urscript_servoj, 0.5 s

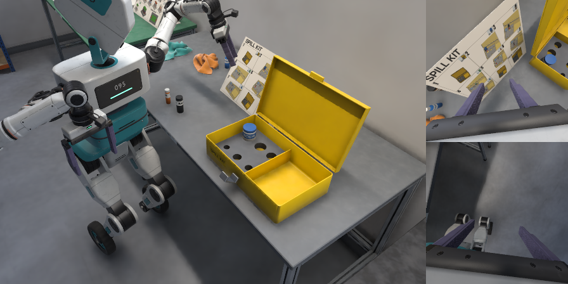R joints 114 60 -80 121 -63 109 -113, 332 -248 198, 0 0 -100, 0 -100 0, 128. L joints 59 125 -28 121 108 -92 43, 275 520 250, 32 23 -92, 58 -82 0, 72. Torso joints 254. Base. Camera 1190 -594 994, -52 55 -65, 73 68 -1
servoj([1.9880, 1.0489, -1.4016, 2.1187, -1.0950, 1.8965, -1.9733]) # right
rq_move(0) # right
servoj([1.0214, 2.1831, -0.4957, 2.1094, 1.8868, -1.6084, 0.7576]) # left
rq_move(112) # left
set_torso([0.254])
set_base([0.000, 0.000, 0.0000])

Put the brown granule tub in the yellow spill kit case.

servoj([1.9908, 1.0454, -1.4005, 2.1152, -1.0927, 1.8998, -1.9719]) # right
servoj([1.3241, 2.3995, -0.7393, 2.1389, 1.7684, -1.6614, 0.7311]) # left
set_torso([0.253])
set_base([0.000, 0.000, 0.0002])
